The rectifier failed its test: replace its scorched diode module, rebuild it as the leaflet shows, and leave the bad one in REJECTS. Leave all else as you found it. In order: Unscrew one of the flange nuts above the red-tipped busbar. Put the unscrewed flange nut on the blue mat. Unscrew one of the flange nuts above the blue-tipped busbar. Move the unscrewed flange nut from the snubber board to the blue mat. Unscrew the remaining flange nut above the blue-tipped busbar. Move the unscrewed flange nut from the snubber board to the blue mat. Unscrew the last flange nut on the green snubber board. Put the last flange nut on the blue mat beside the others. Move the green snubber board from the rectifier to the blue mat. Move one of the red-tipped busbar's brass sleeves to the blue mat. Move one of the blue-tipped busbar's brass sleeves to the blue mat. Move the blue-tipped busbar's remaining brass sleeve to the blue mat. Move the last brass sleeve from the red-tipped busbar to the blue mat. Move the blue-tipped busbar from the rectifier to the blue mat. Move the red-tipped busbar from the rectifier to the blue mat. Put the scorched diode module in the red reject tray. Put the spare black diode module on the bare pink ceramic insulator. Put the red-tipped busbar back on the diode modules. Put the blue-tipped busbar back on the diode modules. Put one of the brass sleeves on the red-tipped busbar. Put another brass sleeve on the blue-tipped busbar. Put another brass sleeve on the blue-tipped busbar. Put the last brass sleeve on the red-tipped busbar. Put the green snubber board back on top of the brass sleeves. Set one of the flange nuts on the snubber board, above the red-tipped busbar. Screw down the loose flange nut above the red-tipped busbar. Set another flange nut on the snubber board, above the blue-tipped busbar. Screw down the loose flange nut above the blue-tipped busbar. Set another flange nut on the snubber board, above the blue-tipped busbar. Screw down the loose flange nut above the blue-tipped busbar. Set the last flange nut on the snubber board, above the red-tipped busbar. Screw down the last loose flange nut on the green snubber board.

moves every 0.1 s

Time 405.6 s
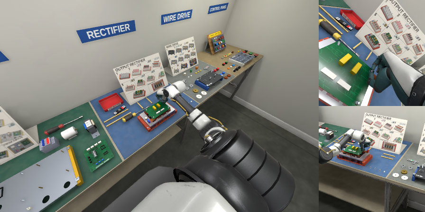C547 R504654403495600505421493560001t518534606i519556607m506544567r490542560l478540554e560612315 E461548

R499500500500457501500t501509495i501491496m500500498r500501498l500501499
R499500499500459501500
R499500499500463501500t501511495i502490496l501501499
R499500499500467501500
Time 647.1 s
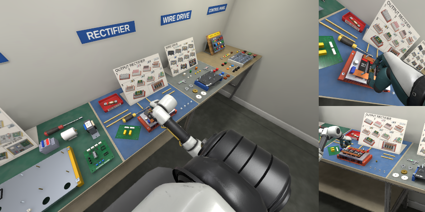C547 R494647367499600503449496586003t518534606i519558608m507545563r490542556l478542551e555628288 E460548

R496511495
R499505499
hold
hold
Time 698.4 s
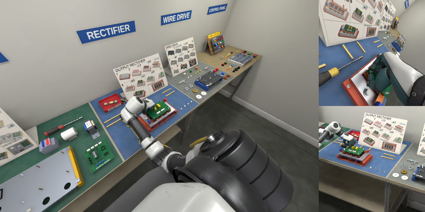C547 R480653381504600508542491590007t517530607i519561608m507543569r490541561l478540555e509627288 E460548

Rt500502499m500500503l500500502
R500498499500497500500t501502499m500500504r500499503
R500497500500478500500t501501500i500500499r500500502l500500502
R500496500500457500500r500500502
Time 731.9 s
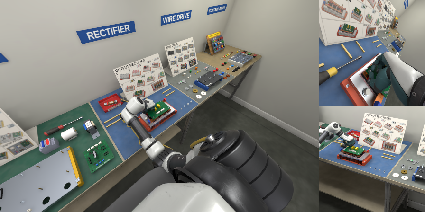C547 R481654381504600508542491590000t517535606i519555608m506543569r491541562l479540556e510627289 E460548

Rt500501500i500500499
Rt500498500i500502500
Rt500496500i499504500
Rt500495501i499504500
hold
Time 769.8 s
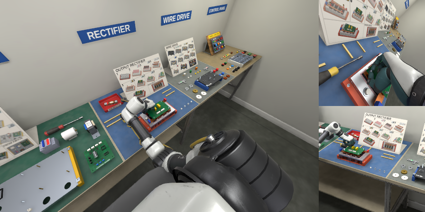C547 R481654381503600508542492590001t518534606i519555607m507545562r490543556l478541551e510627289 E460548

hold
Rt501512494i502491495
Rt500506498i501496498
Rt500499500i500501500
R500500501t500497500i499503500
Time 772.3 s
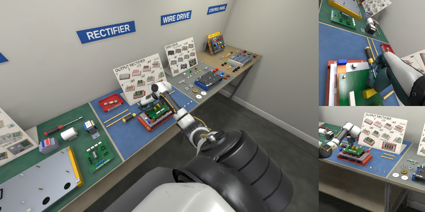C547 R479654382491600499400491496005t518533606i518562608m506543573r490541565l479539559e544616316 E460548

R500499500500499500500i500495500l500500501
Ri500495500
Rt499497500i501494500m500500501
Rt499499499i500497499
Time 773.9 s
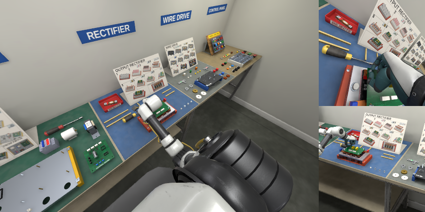C547 R480654382497600507473492596000t518536606i519556608m506544564r490541557l479541552e531630291 E460548

R500501498500553499500m500501498r499501499
R500501498500556499500
R499500499501547498500
R499500500501526498500r500502499l500501499
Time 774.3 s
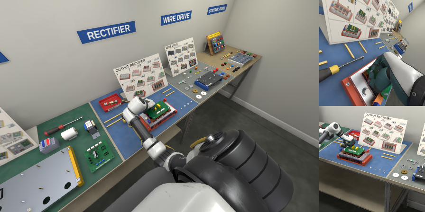C547 R481654382504600508539491591000t517535606i519555608m506545562r490542556l478541551e512628289 E460548

hold
hold
Rt503510495i502492495
Rt501504498i501497498
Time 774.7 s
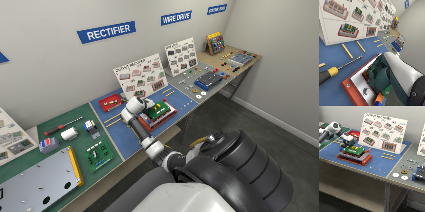C547 R481654381504600508542491590000t517535606i520555608m506545562r490543556l478542550e510627289 E460548

Rt500499500i500501500
Rt499497500i499503500
Rt500495500i499505500
hold
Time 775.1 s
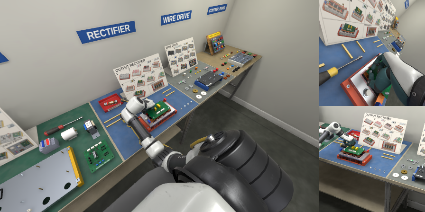C547 R481654382504600508542491590006t517531605i519559607m506545562r490543556l478542550e510627289 E460548

hold
hold
R499498498500498500500
R499498499500483500500t500498501
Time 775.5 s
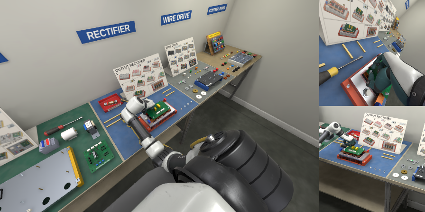C547 R481654381504600508539492592008t517530605i518561607m506545562r490543556l478542550e510627289 E460548

R500497500500464500500t500498501
R501496500500454501500t500501500i500501500m500499502r500499501l500499501
R501497500500452501500t500501500
R499497500500451501500t500502500i499501500m500499505r500498503l501499503
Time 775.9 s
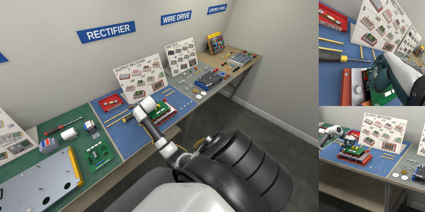C547 R480654382499600508477492597007t517530606i518561607m506544564r490542557l478541551e524631289 E460548

R498498500500451501500m500500506r500498506l501499503
R498499500500450501500m500500506r500499506l501498506
R498500500500453501500m500500506r500500503l500499504
R499499499500469501500m500500502r500500502l500500503
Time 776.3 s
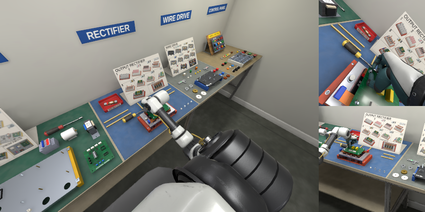C547 R479654382494600505421492561006t517532606i518562607m506543572r490541563l478539557e543627300 E460548

R499499499500487501500t500500501m500500502r500500502l500500502
hold
Rr500500502
Rt501500501m500500501
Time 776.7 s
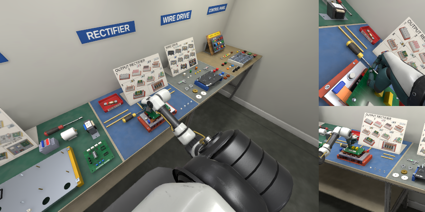C547 R479654382493600505418492557006t517532606i518562607m506543573r490541565l478539559e545625302 E460548

R499500499500504500500
R498500498500509500500
Rt501499501
R498500498500503500500
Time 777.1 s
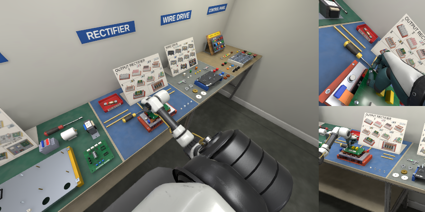C547 R479654382493600505423492563005t517532606i518562607m506543573r490541565l478539559e543626300 E460548

hold
hold
R500500499t500504501i500496501m500500501l501500501
hold
Rt500504500i501495500
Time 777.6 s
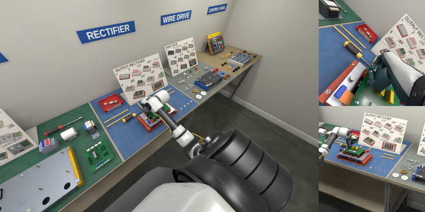C547 R479654382493600505423492564003t517534607i518559608m506543574r490541566l479539559e543626300 E460548

Rt500498500i501494500
Ri501494500
Rt500501499i500498499
Rt501508496i501496496m500500498r500500498l500500498
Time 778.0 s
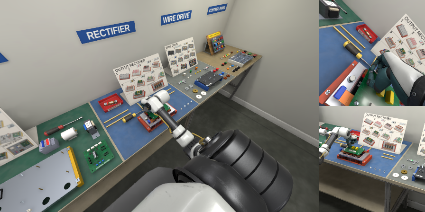C547 R479654382493600505423492564002t517532607i519555608m506543574r490541566l479539560e544626300 E460548

Rt501513494i501492494m500500497r500500497
R499500499501502500500t501513493i502490493m500500497l500500497
R499500500501517500500t501513493i502488493m500500497r500500497
R500500499500535500500m500500497r500500497l501501498
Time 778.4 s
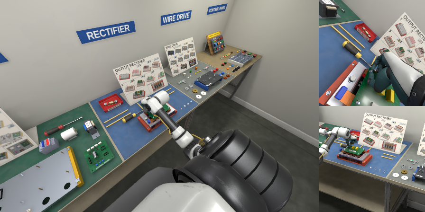C547 R479654382494600506429491570001t518534606i520556608m506543571r490541562l479539557e541627298 E460548

R500500499500546500500i501488493m500500497r500500497l501501498
R499500498500549499500t502513493m500500497r500500497l500501498
R499500499501542499500
R500500500501523499500m500500497r500501497l500500498
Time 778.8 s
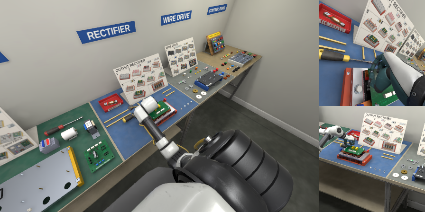C547 R480654382498600508485492598000t515534606i520556608m506543567r490541559l479540554e525631288 E460548

hold
Rt505513493m500501497l500501498
R500500500
Rt502507496i501493496m500500499
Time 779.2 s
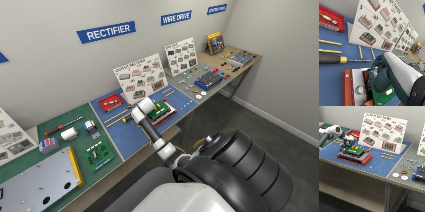C547 R480654382499600509491491599001t516534606i519556608m506544564r490541557l478541552e522631288 E460548

Rt499501500i500499500m500499501l500499501
Rt499498500i500502500
Rt499495501i499504500
Rt500495500i500505500m500500501
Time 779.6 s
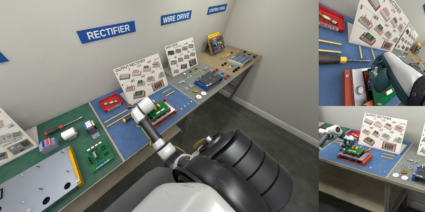C547 R480654382499600509491491599003t516533606i519558608m507543564r490541557l478540553e522631287 E460548

Rt500496501
hold
Rt500497501
hold
Rt500496501
Rt500497502
Rt500497501
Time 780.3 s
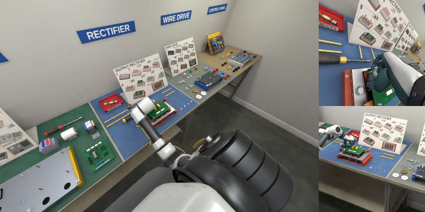C547 R480654382499600509491491599008t516529606i520561608m507543565r490541557l478540553e522631287 E460548

hold
R499500499500494500500
R499500499500481500500
R500499499500476500500
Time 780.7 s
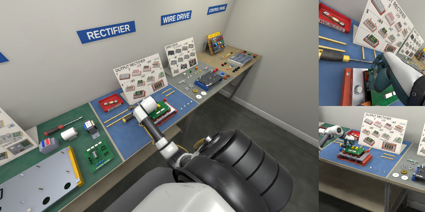C547 R480654382498600508475492596009t516528605i520561608m506543565r490541557l478540553e525631289 E460548

R501500499500485500500
Rt499499501
hold
Rt499500501
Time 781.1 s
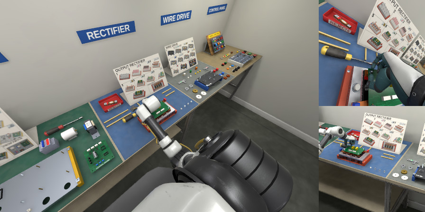C547 R479654382497600508467492594009t516528605i520561608m507543565r490541557l478540553e529631290 E460548

Rt501503501i499495499m500500509r500499509l501499507
Rt502504501i499495500
R500500500t502504501i500495500
Rt501504500i500495500
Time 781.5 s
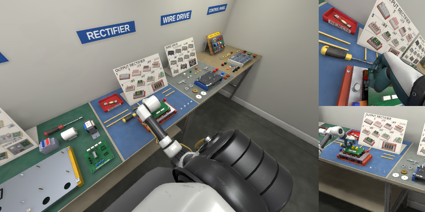C547 R480654382497600508467492594003t517532606i519557608m507543574r490540566l479539559e529631290 E460548

Rt500504500i500500499
Rt500502500
Rt501503498i501496498m500500499r500500499l500500499
Rt501507497i502490496m500500497r500500497l500500497
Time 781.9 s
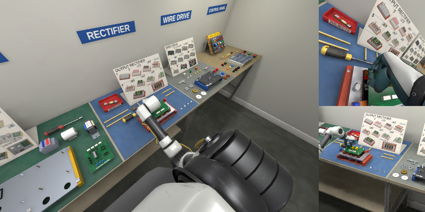C547 R480654382497600508467492594001t518534606i519556608m507543573r490540565l479539559e529631290 E460548

Rt501511494i502487493
Rt501511494m500500497r500500497l501500497
R499500499500509500500t501512494i501487493m500500497r500500497l501501498
R499500499500529500500m500500497l501501498
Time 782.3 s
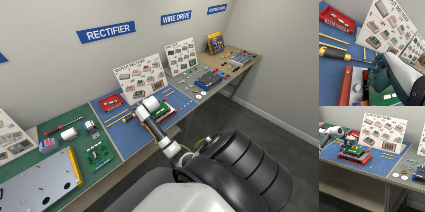C547 R480654382498600508476492597001t517534606i520556608m507543569r491540561l479540555e528631289 E460548

R500501498500545500500m500500497r500500497l500500498
R500501498500552499500
R499501498500547499500i502487492m500500497r499501497l500500498
R499500498501528499500
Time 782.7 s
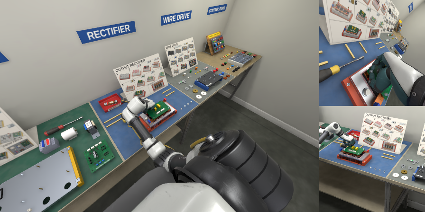C547 R480654381503600508540492591000t514534607i519556609m507543566r490541558l479540553e511628289 E460548

Rt505512493m500500497l500501498
hold
Rm500501498r500501499l500501499
Rt503508496i501492496m500501500
Rt500501499i500498499m500500501r500499500l500500501
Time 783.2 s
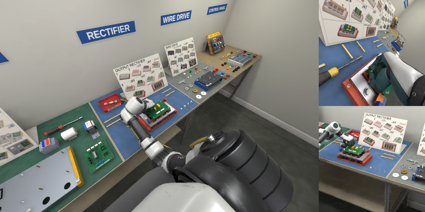C547 R480654381504600508543491590001t515534607i519556608m507544563r490542557l478541551e509627289 E460548

Rt500498500i500502500r500499501l500499501
Rt500496500i500504500
Rt500494501i500505500
hold
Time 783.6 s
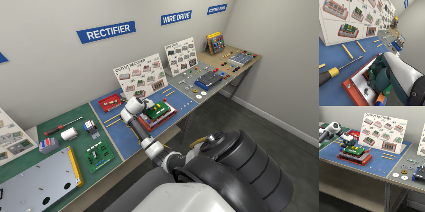C547 R480654381504600508543491590006t515531606i519560608m507544564r490541558l478540552e509627288 E460548

Rt500496501
hold
Rt500497501
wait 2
R500493499t501497501i499502500m500499504r500500502l501500502
R502486500t502498501m500500506r500500504
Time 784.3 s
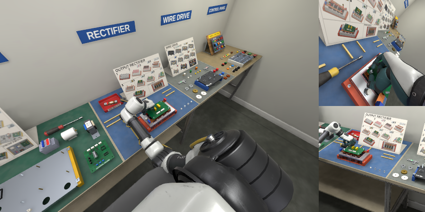C547 R480654381504600508543491590010t515527607i519562608m507543565r490541558l478540553e509627289 E460548

R513479505500498500500t502501501m500500506l501499505
R527479509500495500500t502504499m500501505
R542487515500492500500t501504499m500500504r500500502l500499504
R553496519500491500500r500500502l500500502
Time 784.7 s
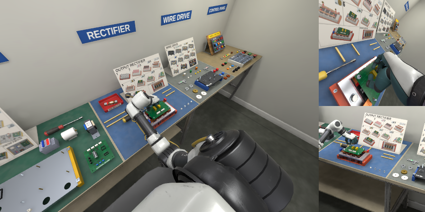C547 R491647385503600508537491592009t517530606i518563608m507543573r490541562l479539558e519628293 E460548

R558499521500490500500r500500502l500500502
R557499520500490500500r500500502
R557499520500489500500r500500502
R557500520500489500500
